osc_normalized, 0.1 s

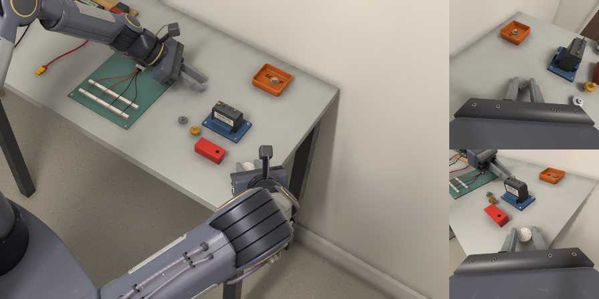R 597 -19 25, 38 74 -55, 89 -46 0, 30. L 669 251 21, 55 -55 -63, -71 -71 0, 22. Camera 24 -586 1174, 39 45 -80, 77 -63 3

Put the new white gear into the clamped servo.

[0.000, 0.000, 0.000, 0.000, 0.000, 0.000, 0.99, 0.000, -0.002, -0.001, -0.002, 0.002, -0.015, 1.00]
